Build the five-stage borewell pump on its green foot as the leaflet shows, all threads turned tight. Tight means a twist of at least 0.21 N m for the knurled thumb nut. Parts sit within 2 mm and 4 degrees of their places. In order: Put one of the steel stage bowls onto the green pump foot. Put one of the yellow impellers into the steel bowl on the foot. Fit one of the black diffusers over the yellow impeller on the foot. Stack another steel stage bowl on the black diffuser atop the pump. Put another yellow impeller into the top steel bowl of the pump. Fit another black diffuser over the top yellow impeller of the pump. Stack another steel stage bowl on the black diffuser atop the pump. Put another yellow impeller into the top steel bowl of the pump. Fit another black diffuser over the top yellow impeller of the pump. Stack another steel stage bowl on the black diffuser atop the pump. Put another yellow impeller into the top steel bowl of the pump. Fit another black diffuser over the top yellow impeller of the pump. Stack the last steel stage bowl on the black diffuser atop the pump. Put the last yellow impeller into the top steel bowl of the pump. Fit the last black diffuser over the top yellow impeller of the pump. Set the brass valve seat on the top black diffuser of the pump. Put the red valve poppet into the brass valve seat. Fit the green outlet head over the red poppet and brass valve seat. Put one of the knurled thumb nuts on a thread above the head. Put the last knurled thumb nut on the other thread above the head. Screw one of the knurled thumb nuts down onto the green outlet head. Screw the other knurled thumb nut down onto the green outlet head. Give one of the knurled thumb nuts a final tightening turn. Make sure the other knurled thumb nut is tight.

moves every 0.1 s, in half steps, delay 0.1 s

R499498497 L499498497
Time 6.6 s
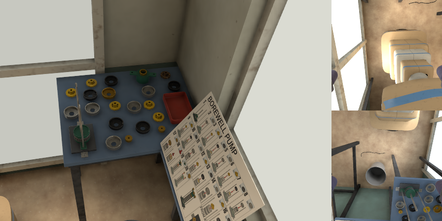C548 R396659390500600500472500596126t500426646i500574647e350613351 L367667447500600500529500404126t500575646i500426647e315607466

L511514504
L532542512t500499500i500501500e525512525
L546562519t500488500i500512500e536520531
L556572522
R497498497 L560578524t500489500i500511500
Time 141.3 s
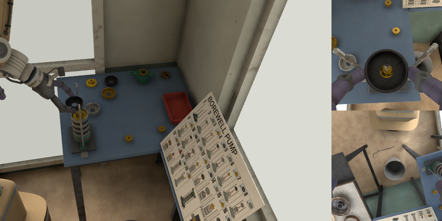C548 R418659376500600500509500600126t500426646i500574647e360612352 L446718445560579516525500403051t500534646i500466646e401626472

hold
L496496499
hold
hold
L508500502
L515502505
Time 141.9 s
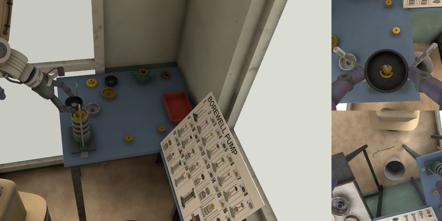C548 R418659376500600500509500600126t500426646i500574647e360612352 L446718445559579516526500403051t500534646i500466646e402627472

L514502502
L508506501
L503526499
L498548499e525528481
L496546499
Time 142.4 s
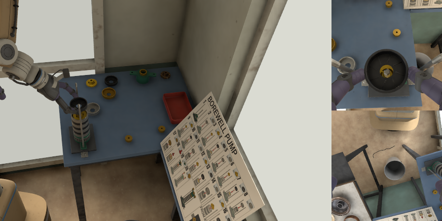C548 R418659376500600500509500600126t500426646i500574647e360612352 L449721446559579516526500404051t500534646i500466646e404630472

L496532499
L496518499
L498510499
hold
hold
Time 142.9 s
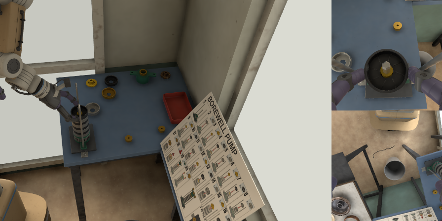C548 R418659376500600500509500600126t500426646i500574647e360612352 L449730446559579516526500404051t500534646i500466646e408635468

hold
Lt500492498i500512498
Lt500497500i500504500
Lt500501500i500499500
Lt500502500i500498500
hold
hold
L498496499
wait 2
L487492496
L477482493
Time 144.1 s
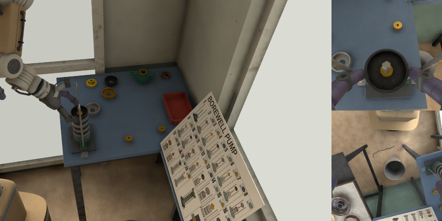C548 R418659376500600500509500600126t500426646i500574647e360612352 L449730446559579516526500404056t500536646i500464647e408634468

L475454498500498500500
L477426505499494502500t500504500i500496500
L474414523499494504500
L469414544499492504500e440450569
L467432569499492504500e441464584
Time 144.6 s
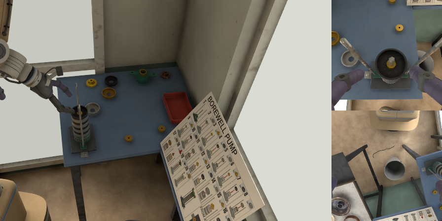C548 R418659376500600500509500600126t500426646i500574647e360612352 L443714449558580517530500404062t500540646i500461647e396622478

L468458584498492506500e450486593
L473484594500492506500e462506597
L476506598501492504500e471524594
L488528587499492504500e491538579
L502550570499492504500
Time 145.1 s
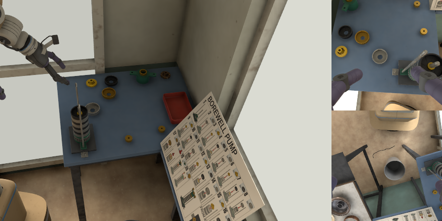C548 R418659376500600500509500600126t500426646i500574647e360612352 L436709473553582520536499407063t500540646i500460646e386625504

L518572548501492504500
L529584526501492504500
L537590508499492502500
L540592499499492502500
L542594493499492502500e566580479
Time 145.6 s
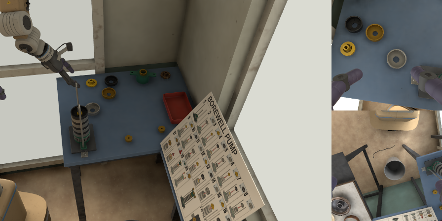C548 R418659376500600500509500600126t500426646i500574647e360611352 L443731483548585523543500410063t500540646i500460646e401642506

L541590490497494501500e554582484
L539588490497494501500e544584489
L535580490498494499500e534586492
L520562492498496499500e522574497
L508546494498498499500
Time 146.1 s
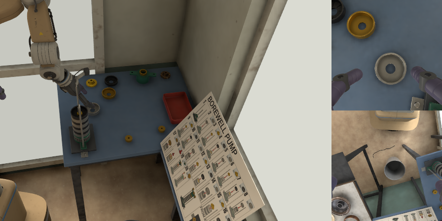C548 R418659376500600500509500600126t500426646i500574647e360612352 L454756482544586525549501413063t500540646i500460646e412663503

L501522496
hold
hold
hold
L497510497500498500500
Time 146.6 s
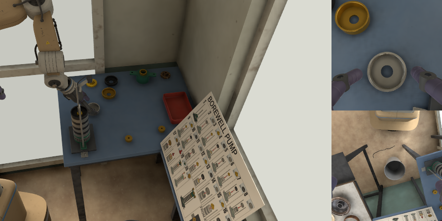C548 R418659376500600500509500600126t500426646i500574647e360612352 L454760481544586525550500413063t500540646i500460646e412666503

L497524495t500495500i500505500
L497522495
L499512497500500500500t500495500i500505500e501520503
Lt500495500i500505500
Lt500495500i500499500
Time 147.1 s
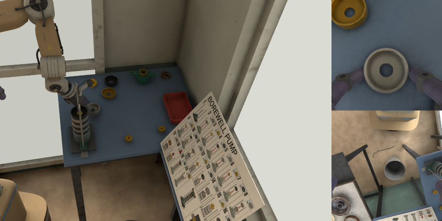C548 R418659376500600500509500600126t500426646i500574647e360612352 L454766481543587525551500414055t500535646i500464647e413670503

L496498499t500497499i500505499
Lt500493499i500513498
Lt500490498i500521496
Lt500489498
Lt500487497i500520496
hold
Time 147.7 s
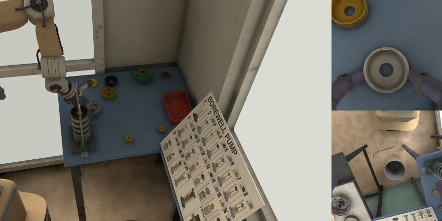C548 R418659376500600500509500600126t500426646i500574647e360612352 L454766481543587525550500414051t500533646i500466646e413670503

L499494497
L499482497
L498468499
L492452499
L484436499
L471420499
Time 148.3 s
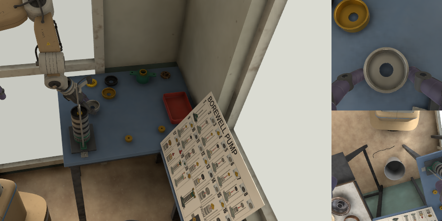C548 R418659376500600500509500600126t500426646i500574647e360612352 L453758481543587525550500414051t500533646i500466646e411664505

L458406501e473418504
L451402503e465400497
L447400502501500503500e455404502
L447402502501504503500e443412507
L448402500501508503500e432422514
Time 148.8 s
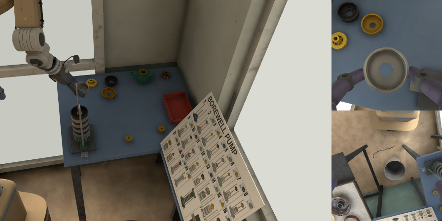C548 R418659376500600500509500600126t500426646i500574647e360611352 L442733482544587524549499413051t500533646i500466646e400641507

L449402489501510503500e430434515
L455408477501510503500e430430496
L463422458502510501500e421404453
L475442441502510501500e440414432
L492470422499510502500e496462436
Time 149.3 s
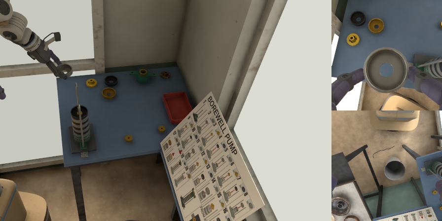C548 R418659376500600500509500600126t500426646i500574647e360612352 L430711476546586521541500409051t500533646i500466646e381619500

L509496408499510502500e553504442
L525516405499510502500e572522433
L535524406498512499500
L545526420498512499500
L553526435500510500500
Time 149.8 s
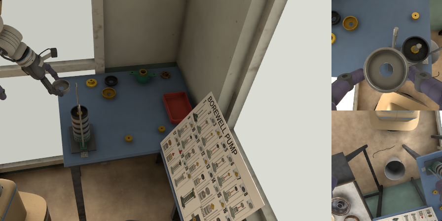C548 R418659376500600500509500600126t500426646i500574647e360612353 L436713452547587516532500405051t500533646i500466646e395622482

L556520464500510500500
L551512487499508497500
L527502500
L508498502
hold
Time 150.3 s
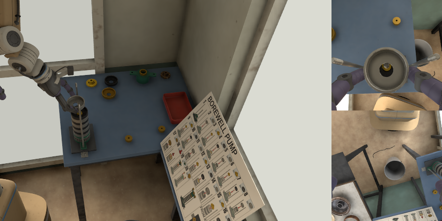C548 R418659376500600500509500600126t500426646i500574647e360612353 L448717445548587513526500403051t500533646i500466646e401627479

hold
L504500499
L508506501501500498500
L506518502
L500530500
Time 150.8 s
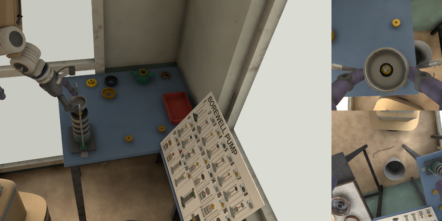C548 R418659376500600500509500600126t500426646i500574647e360612353 L449719446549586513526500403051t500533646i500466646e403629478

L496532499
L496528499
L499518497
L499510497
L496502499
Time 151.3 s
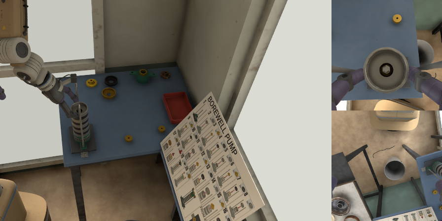C548 R418659376500600500509500600126t500426646i500574647e360612353 L450727446549586513526500403051t500533646i500466646e406633477

hold
hold
Lt500490498i500515497
L498496499t500497499i500505499
Lt500501500i500499500
Lt500502500i500498500
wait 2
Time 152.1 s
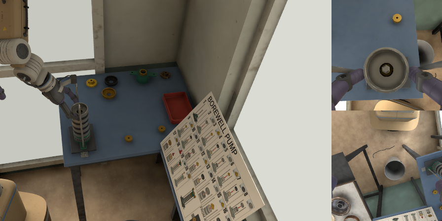C548 R418659376500600500509500600126t500426646i500574647e360612353 L450727446549586513526500403055t500536646i500464646e406633477

L487492496
L475488494e490486492
L458484499e484480497
L449484508t500494500i500506500e483480507
L451488534t500488500i500512500e482484530
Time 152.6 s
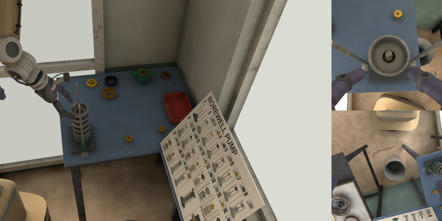C548 R418659376500600500509500600126t500426646i500574647e360612353 L442724446549586513526500403053t500535646i500465647e403629477

L457494562t500488500i500512500e481490557
L472504579t500497500i500504500e485506579
L490516589500498500500t500496499i500506498e490524587
L505532586503488497500t500497500i500505500e507536563
L516542579504476493500t500496499i500506499e521542532
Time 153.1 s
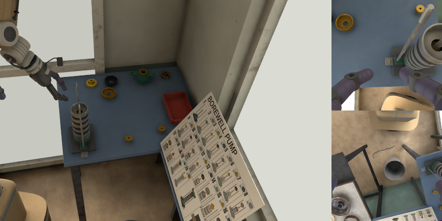C548 R418659376500600500509500600126t500426646i500574647e360612352 L436727466549586514528499404031t500524645i500476646e399630493

L524546569505470491500t500493498i500511497e531544508
L528552568506466489500t500499500i500502500e536548499
L529552566506466489500t500496500i500506499e535552495
L530554569508466490500t500503502i500495502e535554497
L528552570508466490500e532558500
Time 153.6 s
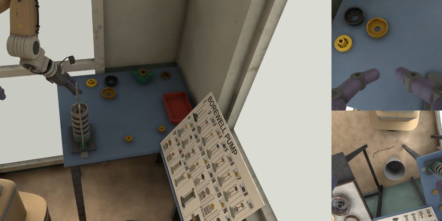C548 R418659376500600500509500600126t500426646i500574647e360612352 L444741486549581532554500416017t500518645i500484645e406642497

L523548571508468490500e523564512
L515546576508468490500e517566518
L508542578509468490500
L504536577509468490500
L504532571509470492500
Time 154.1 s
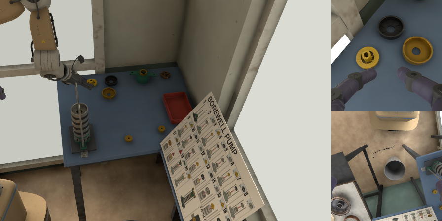C548 R418659376500600500509500600126t500426646i500574647e360611352 L449755509541574553579500438025t500521646i500479646e412660501

L502526559506476494500
L501518542506484496500
L499508523503490497500
hold
hold
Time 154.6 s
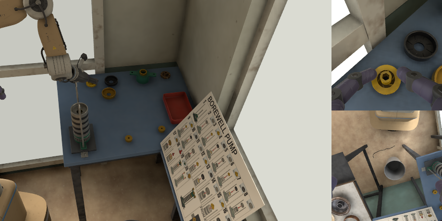C548 R418659376500600500509500600126t500426646i500574647e360611352 L449760520535571561587500450025t500521646i500479646e413666502

hold
hold
L496506499e501516504
L496516499t500495500i500504501e502528507
L498516499e500524506
L498510499t500494500i500505500e502520507
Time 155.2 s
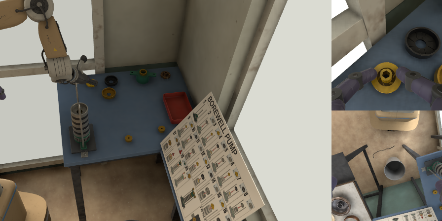C548 R418659376500600500509500600126t500426646i500574647e360612352 L449763520535571561587500450020t500518646i500481647e413669503

L497504497502502501500t500495500i500506500e499514502
Lt500495500i500506500
L499498497500500500500t500494500i500503500
Lt500497498i500506497
Lt500493496i500512494
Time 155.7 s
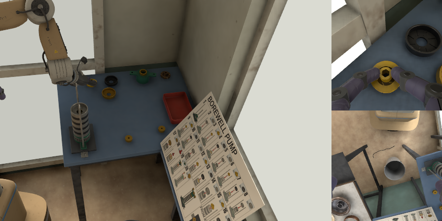C548 R418659376500600500509500600126t500426646i500574647e360611352 L449764520536570562586500450012t500513647i500484648e413671503

Lt500490495i500518492
hold
hold
L496484499
L496468494
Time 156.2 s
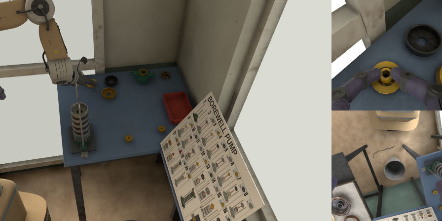C548 R418659376500600500509500600126t500426646i500574647e360611352 L449764520535570561586500450010t500513646i500486646e413671503

L483456474498506499500t500493497i500511496
L468448450500514500500t500496499i500507498
L463442433500518500500t500495498e512444449
L464438425500518500500t500494497i500509496e516430425
L466432424502516501500t500492497i500511496e510432419
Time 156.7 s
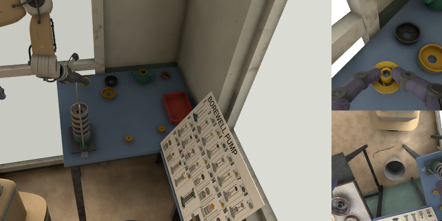C548 R418659376500600500509500600126t500426646i500574647e360612352 L442750506544571555579499439011t500513646i500486647e414657495

L474430424502516501500t500491497i500513495e500428416
L479430424502518501500t500490496i500514494e486416407
L481432422502518501500t500489495i500516493e470410404
L483430418501518503500e454412415
L485432417499518502500e433408417
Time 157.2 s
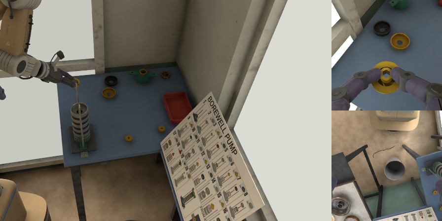C548 R418659376500600500509500600126t500426646i500574647e360612352 L437733487552570549569500427010t500513646i500486646e411640475

L488438422499518502500e401406392
L489442425499516502500e386414393
L492448422499516502500e412446442
L497452413499518502500e455472496
L507462410499520502500e496494518
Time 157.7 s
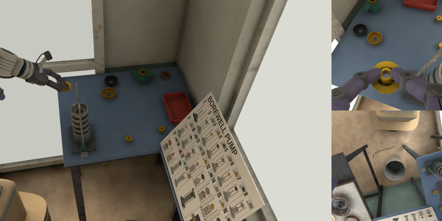C548 R418659376500600500509500600126t500426646i500574647e360612353 L435717463559570539554500416010t500513646i500486646e386617452

L520476408500520500500e527514513
L534492421498518499500e549532512
L550502445498516499500e549534512
L556506472501514498500
L551506492501512498500
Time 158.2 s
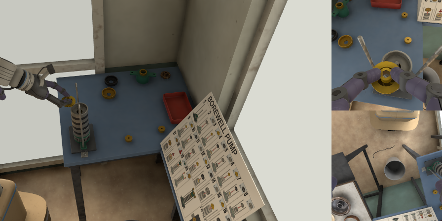C548 R418659376500600500509500600126t500426646i500574647e360612352 L446715446564571529541501409010t500513646i500486646e395622455

L535504501
L513500504
Lt500492497i500513495
L498496499498502499500t500495498i500508497
Lt500496499i500507498
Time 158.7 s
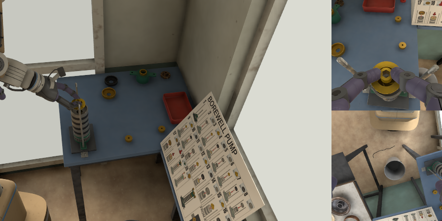C548 R418659376500600500509500600126t500426646i500574647e360612352 L451716446565571527538500407010t500513646i500486646e397624458

hold
L498502499501500496500t500495498
L499508497502500492500
L499510496
L499512497
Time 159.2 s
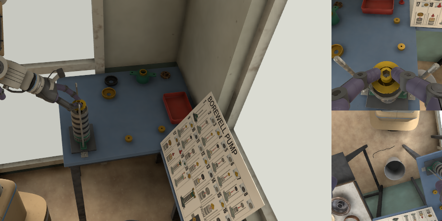C548 R418659376500600500509500600126t500426646i500574647e360612352 L451718446568569527538500407011t500513646i500486647e398625455

L498514499
L497514501
L498510499
hold
hold
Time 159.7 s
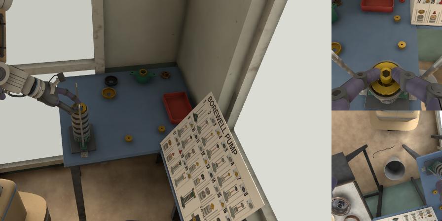C548 R418659376500600500509500600126t500426646i500574647e360612352 L451721446568568527538500407011t500513646i500485647e400628453

L498498499
L498508499
L498518499
L498516499
L498510499
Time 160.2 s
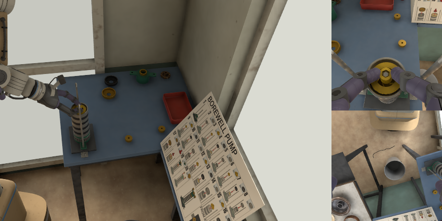C548 R418659376500600500509500600126t500426646i500574647e360612352 L451724446568568527538500407011t500513646i500485647e402630452

Li500509497
Lt500494498i500510496
Lt500493497i500512495
L498502499t500492497i500513495
Lt500493497i500511496
L498500499t500498499i500504499
L498498499t500501500i500499500
Lt500504500i500497500
Li500497500
hold
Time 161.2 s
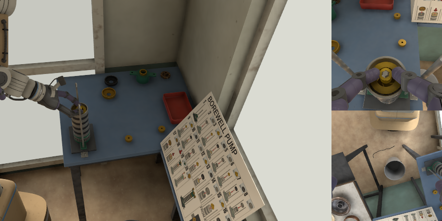C548 R418659376500600500509500600126t500426646i500574647e360612352 L451725446568568527538499407015t500516645i500484646e402630452

hold
L498484499
L492472499502500501500
L467470498502496501500t500501500
L441472500499490502500
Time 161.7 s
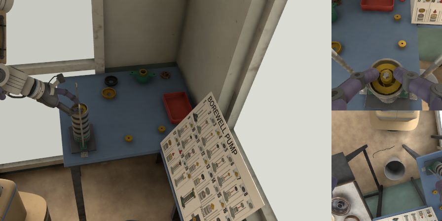C548 R418659376500600500509500600126t500426646i500574647e360612352 L448721446567569528539500408018t500517646i500482646e399627452

L436466521499488502500e461464502
L445460545499486502500t500507500i500494500
L463458568499484504500t500519500i500482500
L485464585499484504500t500522500i500479500
L507480595499484504500
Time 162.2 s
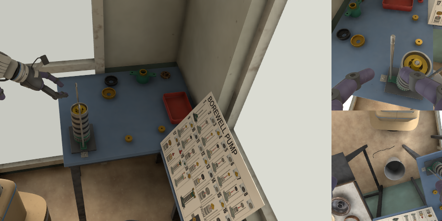C548 R418659376500600500509500600126t500426646i500574647e360612352 L437711460562570535550499413049t500534646i500468647e390617463

L523492596499482504500t500507500
L535504593499482504500e515518583
L542512592499484502500
L545518586499484502500
L547524583499484502500e529552579
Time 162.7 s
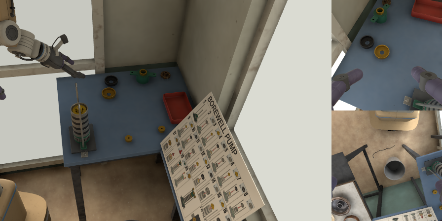C548 R418659376500600500509500600126t500426646i500574647e360612352 L447714486553574542563500422063t500541646i500460646e394623487

L548528583499484502500e527558572
L549534581498484499500e522556560
L547540576498486499500e524560550
L542548571500486500500e526566542
L534562557500486500500e531576533
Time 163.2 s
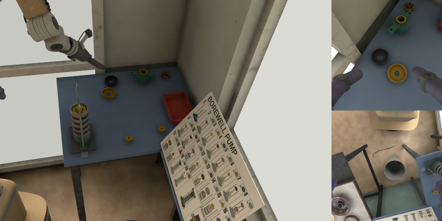C548 R418659376500600500509500600126t500426646i500574647e360612352 L460725508544576548574500432064t500541646i500460646e401639504

L529578547498484499500e534590530
L524584537498484499500e533594521
L520588534498486499500e530594512
L520586530498486499500e521588507
L518582529498486499500e519584500
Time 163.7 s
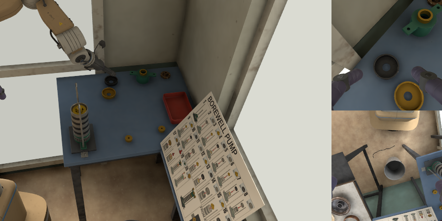C548 R418659376500600500509500600126t500426646i500574647e360612352 L466749520534578553583501444064t500541646i500460646e409663509

L516568522498490499500e514570496
L512548514498494499500e509550497
L506526506499496497500
hold
hold
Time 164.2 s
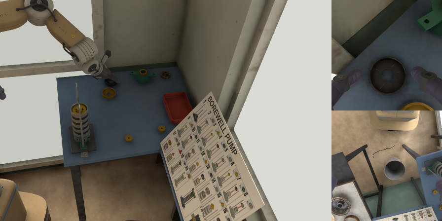C548 R418659376500600500509500600126t500426646i500574647e360612352 L469761524531578554587501450064t500541646i500460646e411674508

hold
hold
hold
L497510495498500499500
L497522495497500501500t500495500i500505500
L497520497
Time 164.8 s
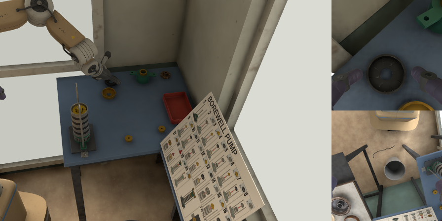C548 R418659376500600500509500600126t500426646i500574647e360612352 L469764523531579553587500450062t500540646i500461646e411675507

L497512497t500495500i500505500
Lt500495500i500505500
Lt500495500i500501500
L498498499t500498500i500504500
Lt500495499i500511498
Lt500491498i500517497
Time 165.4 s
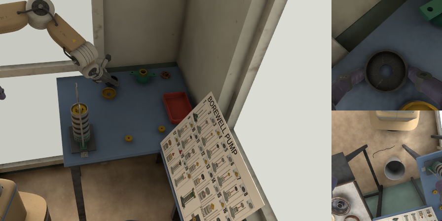C548 R418659376500600500509500600126t500426646i500574647e360612352 L469766523530579553587500450051t500534646i500466646e411677507

hold
Lt500490498i500516497
Li500516497
L499494497
L499484497
L495468496501502498500
L487446483501508498500
L477430467500514500500
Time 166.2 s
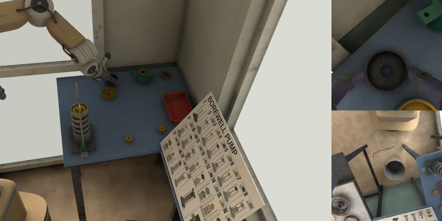C548 R418659376500600500509500600126t500426646i500574647e360612352 L468760522533579552585499447051t500534646i500466646e410673509

L469430454500516500500
L464438444500516500500
L457440433500518500500e494446492
L451440425501520503500e500426473
L446442421501520503500e501416458
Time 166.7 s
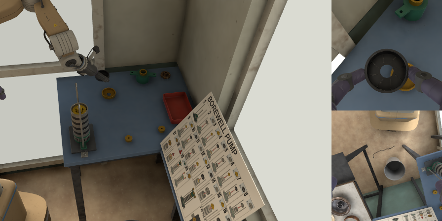C548 R418659376500600500509500600126t500426646i500574647e360612352 L458743506542579545574499433051t500534646i500466646e406658510

L445444419501520503500e499418451
L446446421501520503500e497426446
L446446419499520502500e491422438
L446448419499520502500e484424434
L448448420501520503500e480432432
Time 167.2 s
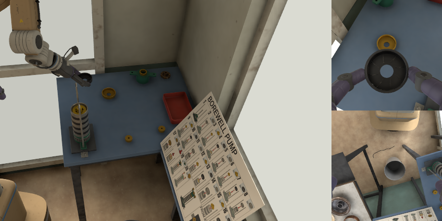C548 R418659376500600500509500600126t500426646i500574647e360612353 L444729485550579536560499420051t500534646i500466646e404637495

L450448416501520503500e470430425
L453450413501520503500e464434425
L459456407501522503500e455438420
L470462404499520502500e452446423
L490474408499520502500e481480448
